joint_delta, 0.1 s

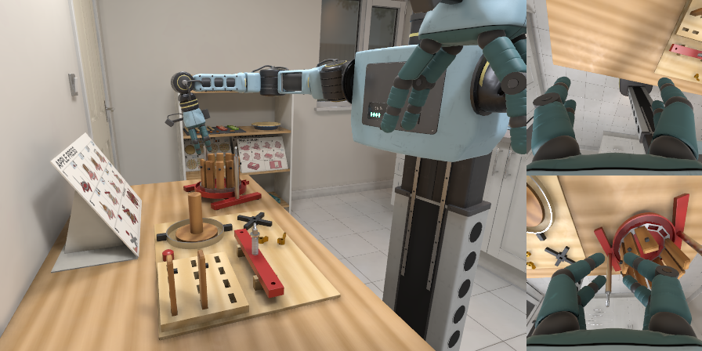R joints 75 86 -74 79 -90 104 -82, 364 -563 990, -24 6 -97, -25 -97 1, 24, tips 19 -20 131, 19 20 131, -19 20 131, -19 -20 131. L joints 126 66 -99 108 -68 108 -45, 409 291 1167, 0 0 -100, 0 -100 0, 112, tips 19 66 131, 19 -66 131, -19 -66 131, -19 66 131. Torso joints 720. Base. Camera 744 470 1212, -49 -82 -28, -86 51 0

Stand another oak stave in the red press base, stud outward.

R544475465608559466789500t500499500i500500500r500500500 L499501501501499499500500 B500500500
